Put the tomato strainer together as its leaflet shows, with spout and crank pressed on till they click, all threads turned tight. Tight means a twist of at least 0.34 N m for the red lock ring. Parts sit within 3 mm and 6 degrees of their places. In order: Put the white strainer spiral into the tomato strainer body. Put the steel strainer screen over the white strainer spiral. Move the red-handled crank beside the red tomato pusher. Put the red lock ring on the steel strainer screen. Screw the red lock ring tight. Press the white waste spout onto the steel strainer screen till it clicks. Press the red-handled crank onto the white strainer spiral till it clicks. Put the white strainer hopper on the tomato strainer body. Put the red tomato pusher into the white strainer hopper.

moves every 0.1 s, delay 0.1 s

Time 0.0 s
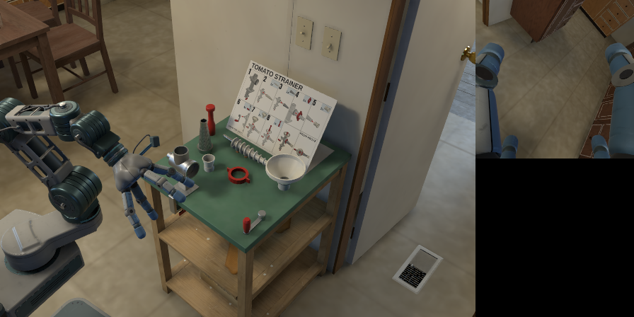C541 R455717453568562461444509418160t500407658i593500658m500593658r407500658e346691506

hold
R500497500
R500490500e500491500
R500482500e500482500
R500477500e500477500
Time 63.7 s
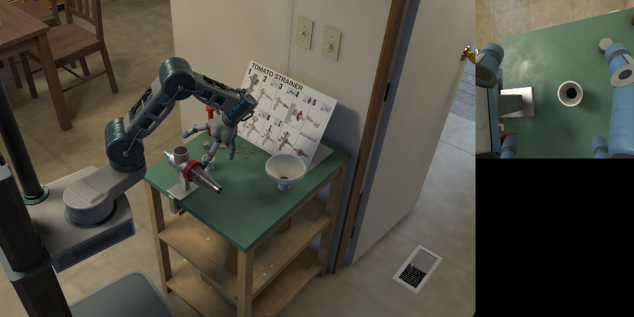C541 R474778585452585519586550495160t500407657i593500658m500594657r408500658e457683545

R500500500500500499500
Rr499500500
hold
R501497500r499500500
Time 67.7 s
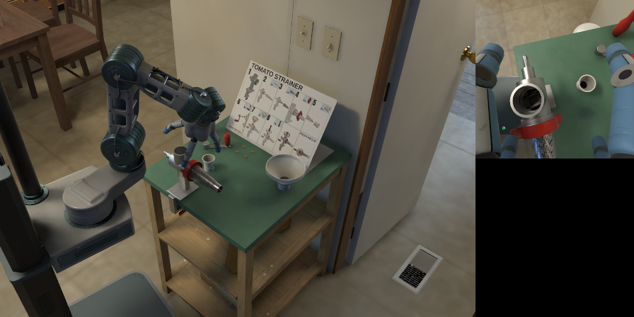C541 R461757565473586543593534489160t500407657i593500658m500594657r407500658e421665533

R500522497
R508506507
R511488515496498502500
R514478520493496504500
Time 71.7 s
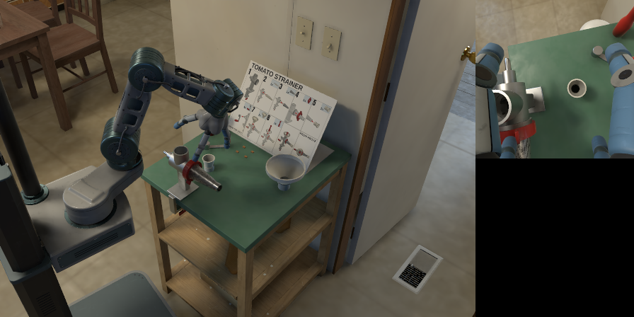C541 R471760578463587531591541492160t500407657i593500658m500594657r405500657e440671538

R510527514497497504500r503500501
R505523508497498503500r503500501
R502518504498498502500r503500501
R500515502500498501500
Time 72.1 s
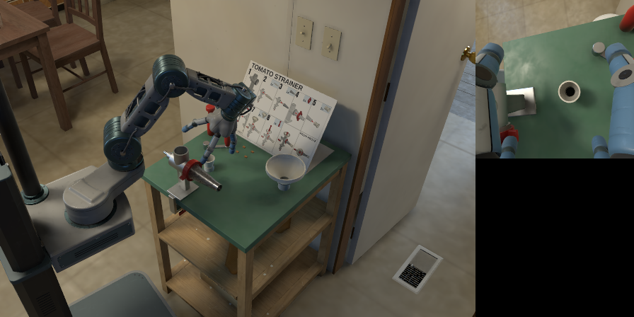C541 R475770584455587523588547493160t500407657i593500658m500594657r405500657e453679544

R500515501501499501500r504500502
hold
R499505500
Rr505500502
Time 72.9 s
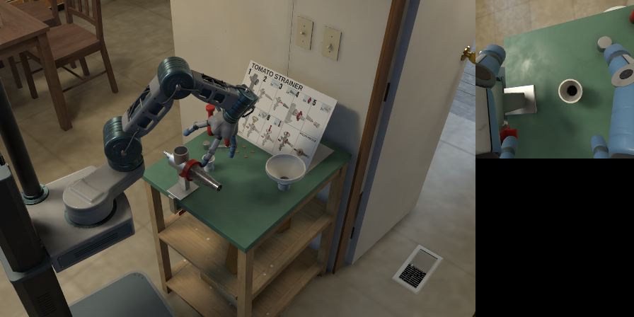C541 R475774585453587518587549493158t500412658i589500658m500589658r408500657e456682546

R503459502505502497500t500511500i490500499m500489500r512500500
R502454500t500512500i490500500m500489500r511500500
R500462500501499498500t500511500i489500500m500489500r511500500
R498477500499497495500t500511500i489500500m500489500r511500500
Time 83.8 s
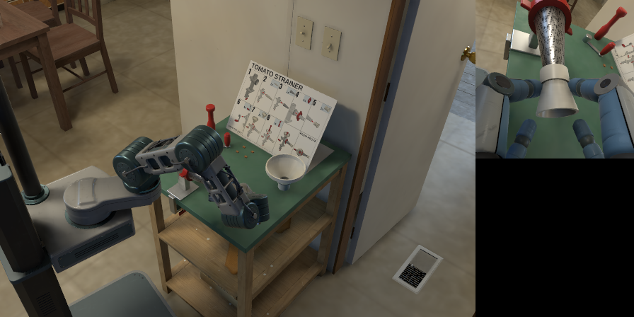C541 R491782528466556575594520528064t500467657i534500659m500550658r450500658e475694482

R492500507500499500500
R493500505t500505499
R494501504
R498501500
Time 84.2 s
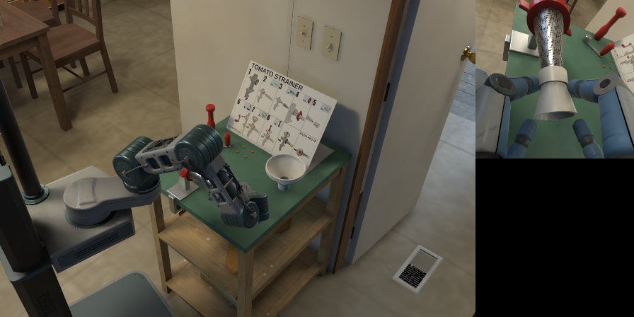C541 R491782529466556576594520528069t500462661i531500658m500550658r450500658e475694482

R503501496
R503500495
R502500496t500507496
Rt500510493
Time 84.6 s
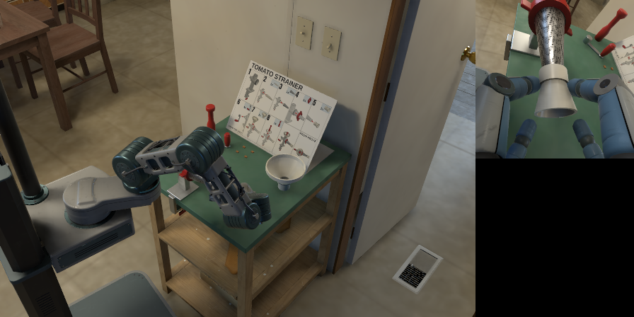C541 R491782528464556575593520529069t500462660i533500659m500550658r450500658e476696482

Rt500510493
R502500497t500491497i511500500m500499500r501500500
Rt500479501i510500500
R501500498t500472503i509500499
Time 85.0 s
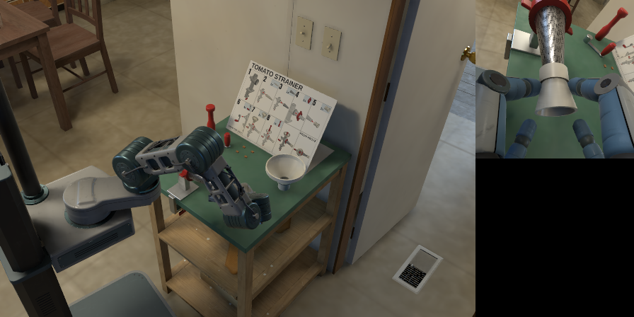C541 R492782528465556575594520529069t500462655i537500659m500550658r450500658e476696482

Rt500482502i510500499
Rt500499501i508500499
Rt500508500i506500499
Rt500509500i502500499
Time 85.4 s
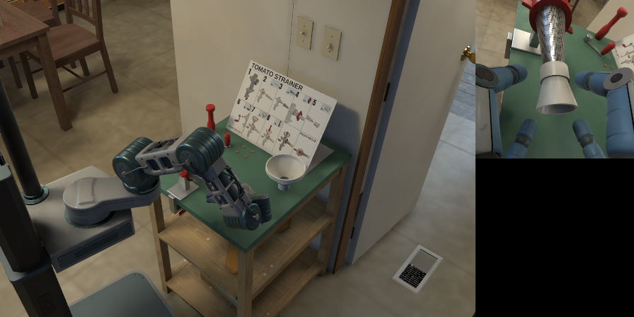C541 R492782527465556575594520529088t500442658i548500659m500549658r450500658e476696481

Rt500506499
hold
hold
R502492495t500505500i495500500m500495500r506500500
R505482490500500499500
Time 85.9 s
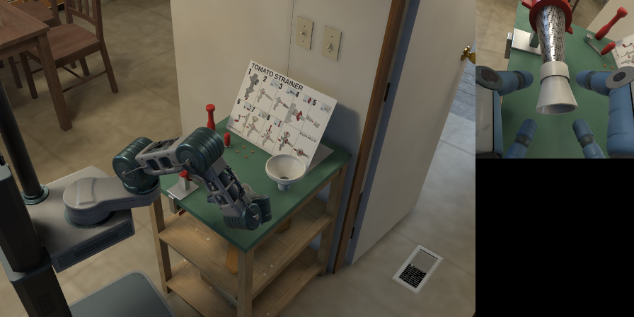C541 R492782527465556575594520529080t500450657i549500658m500549658r450500658e476696481

R509474494498499496500t500505500i495500500m500495500r506500500
R512469503497497494500t500505500i494500500m500495500r506500500
R515466517495496491500t500505500m500495500
R515466526494495488500t500507498i488500497m500488497r512500497
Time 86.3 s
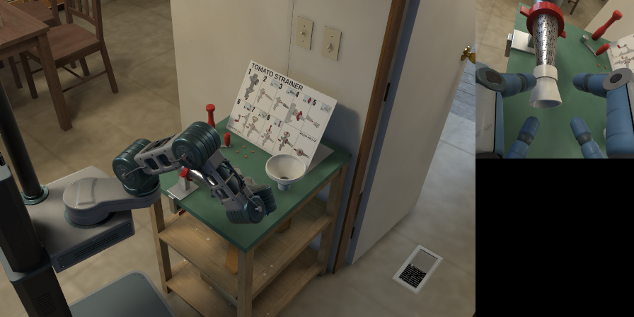C541 R496772525466560573594516530069t500456657i544500658m500544658r457500658e474690482

R508472535493494486500t500501500i498500499m500498499r502500499e478468538
R500480539493494484500i501500500m500501500r499500500e470468543
R492490540493494484500t500499501i504500501m500503501
R487498542492494484500m500502501
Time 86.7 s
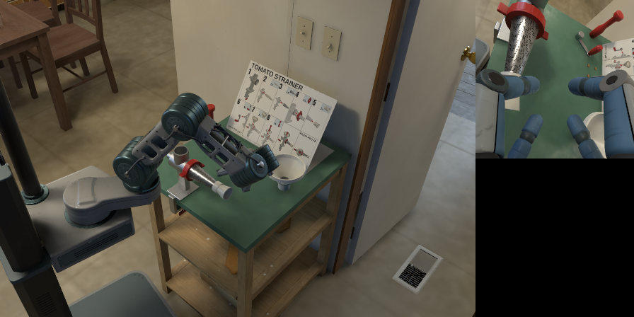C541 R500761538474573564593500537059t500460657i538500657m500538656r463500657e465678498

R482503543491493484500
R479507542491493484500
R477510541491494484500
R476512541491494484500
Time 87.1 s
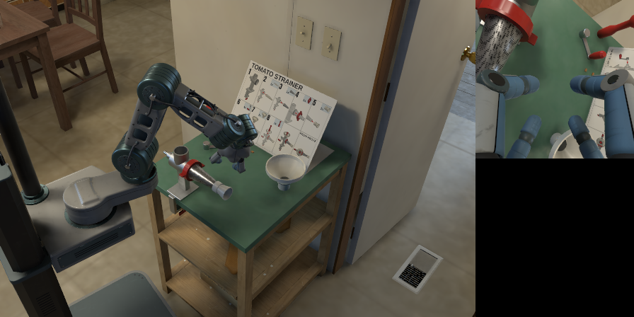C541 R493762556487584553587484547061t500460657i540500657m500540657r460500657e447669517

R475513542491494483500
R474514543491494483500
R474515542491494484500
R474515542491493484500
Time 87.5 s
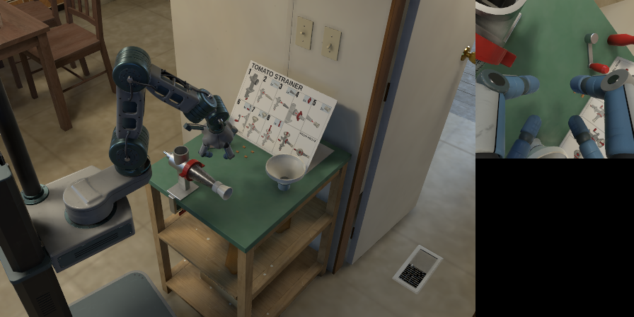C541 R483768574504591542577470557061t500460657i540500657m500540657r460500657e427665531

R475515542491494484500
R476515542492494484500
R478515542492494484500
R480515541491494484500
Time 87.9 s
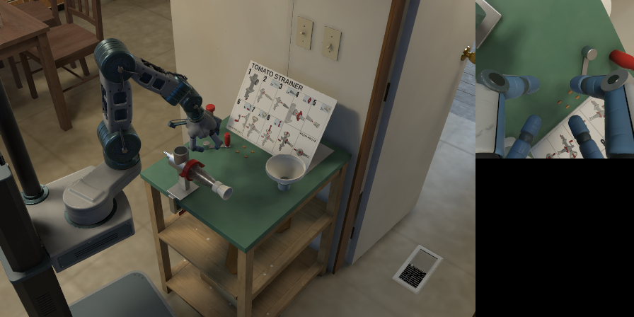C541 R473775591522592531562462568061t500460657i540500657m500540657r460500657e415665542

R482515540491494483500
R484514538492494483500
R487514536492494484500
R489513533493495485500
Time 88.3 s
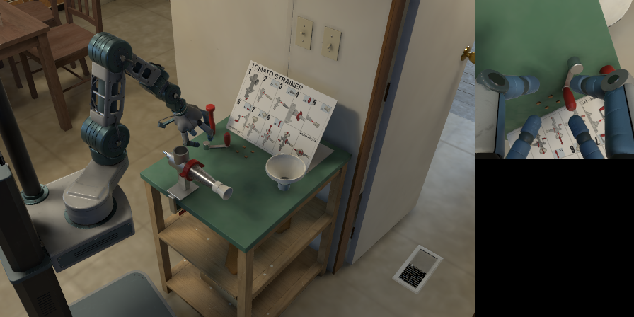C541 R466781607541588523545458579061t500460657i540500657m500540657r460500657e409668558

R492511527494496488500
R494508519496497491500
R497504510
hold
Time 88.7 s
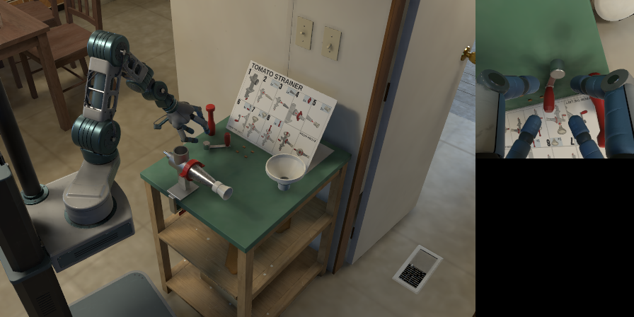C541 R462785618555581519532459585061t500460657i540500657m500540657r460500657e404673573

R500501500500500500500
R500501500
R501502501
R507509502
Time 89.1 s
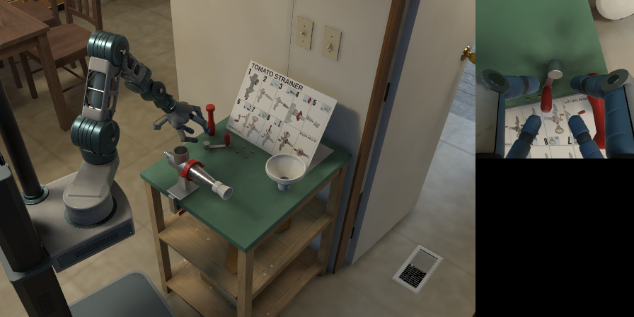C541 R462786619556581519531459585061t500460657i540500657m500540657r460500657e403674574

R514519504
R519527506
R521530507
R518525505
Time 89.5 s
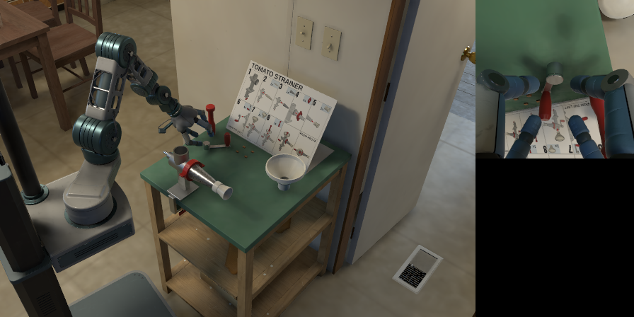C541 R467793620556581518532459585061t500460657i540500657m500540657r460500657e409679580

R513518504
R506509502
hold
hold
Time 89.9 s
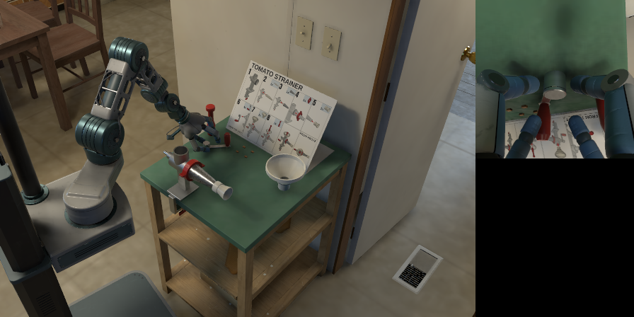C541 R473801622556581518532459586061t500460657i540500657m500540657r460500657e415685585

hold
R500499500
R500498501
hold
hold
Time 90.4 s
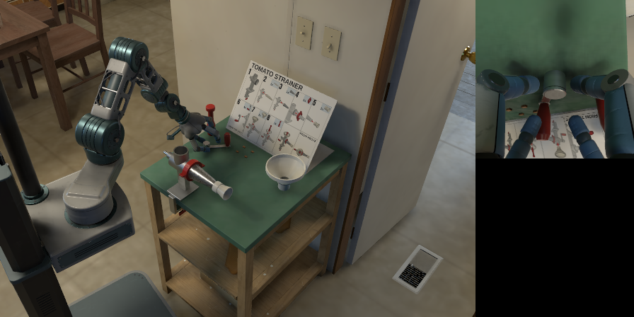C541 R473801622556581519532459585061t500460657i540500657m500540657r460500657e415685585

hold
Rt500512500i489500500m500488500r512500500
hold
Rt500512500i488500500m500488500r512500500
Rt500512500i488500500m500488500r513500500
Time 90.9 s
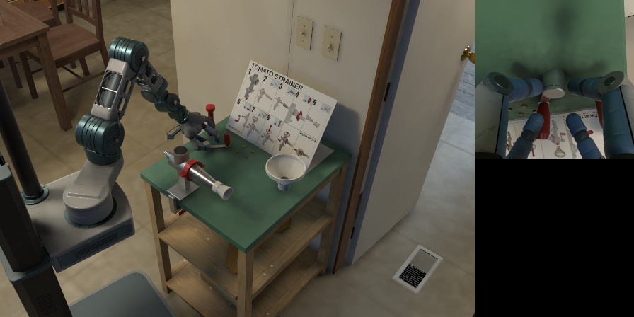C541 R473800623556581519531459585045t500469658i533500657m500533658r468500658e415685585

Rt500499500i501500500m500488500r511500500
Rt500506497i489500495m500492496r508500496
Rt500512493i478500489m500486491r514500491
Rt500518491i471500486m500482487r519500487
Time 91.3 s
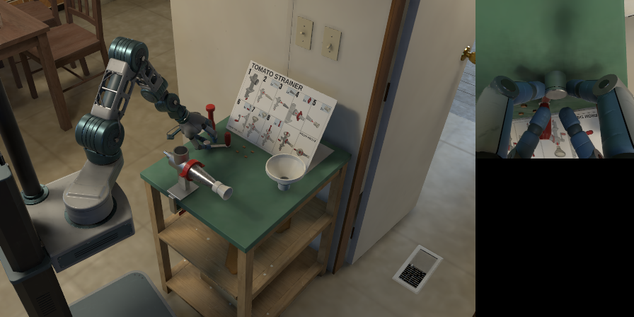C541 R473800623556581519531459585029t500472658i531500658m500520657r480500657e415685585

Ri473500487r515500490
Rm500492495r508500495
hold
hold
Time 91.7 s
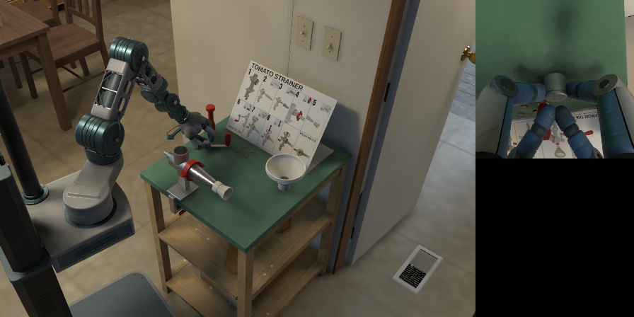C541 R473801623556581519531459585016t500475656i529500657m500510649r491500650e415685585

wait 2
R500487500
R500474500
R500469500
R500473500
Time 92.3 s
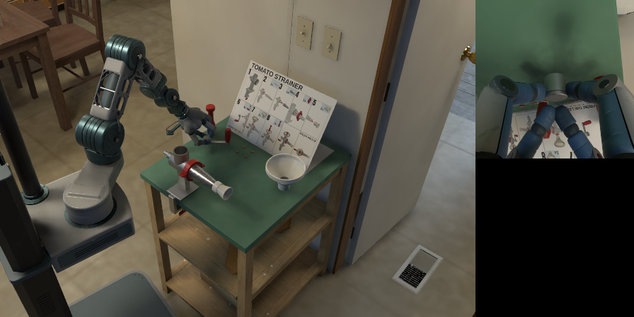C541 R473793623556581519531458585016t500475656i529500657m500510649r491500650e413682582

R500484500
R500494500
hold
hold
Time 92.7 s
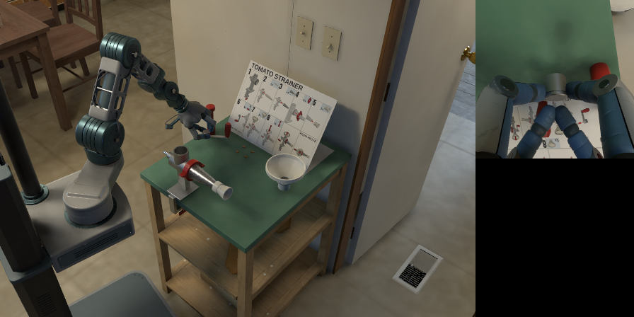C541 R473788623556581519532459585016t500475656i529500657m500510649r491500650e411677578

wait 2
Rt500514493i473501486
hold
R500499501t500514494i473501486
Ri473501486
R500500500i473501486
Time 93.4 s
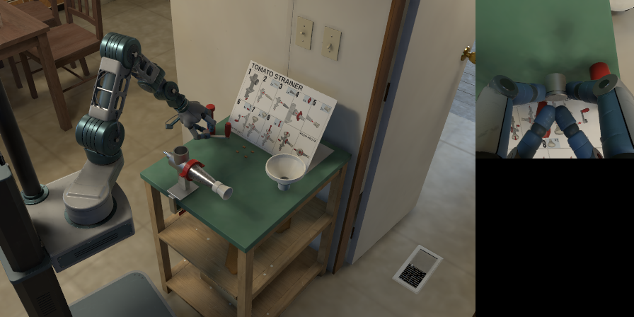C541 R473788623556581519532459585016t500475656i529500657m500510649r491500650e411678578

Ri473501486
R499500498499498501500i473501486
R496499497496495502500i473502486
R492498495493492503500i473502486
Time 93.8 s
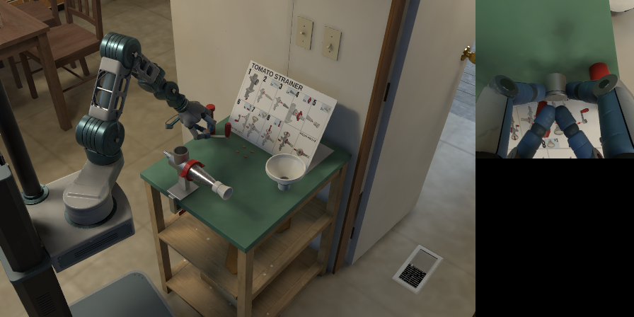C541 R473788623555581519531459586017t500475656i529500657m500510649r491500650e411677577

R489498493489489505500i473502486
R487498492487487506500i473502486
R487498491487486506500i473502486e496496493
R487498492487486505500i473502486
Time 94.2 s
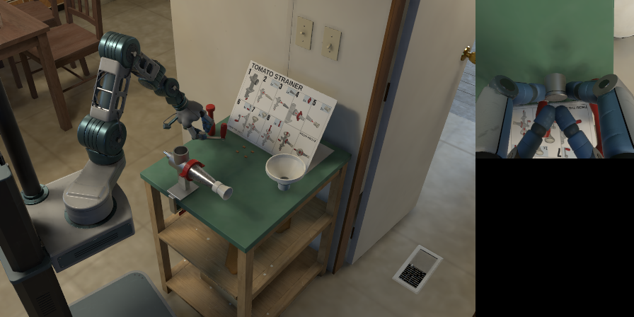C541 R468787620547587514519474595017t500475656i529500657m500510649r491500650e411675574

R486497492487486505500i473502486
R487497491487487506500i473502486
R487498491487487506500i473502486
R486498492487486506500i473502486
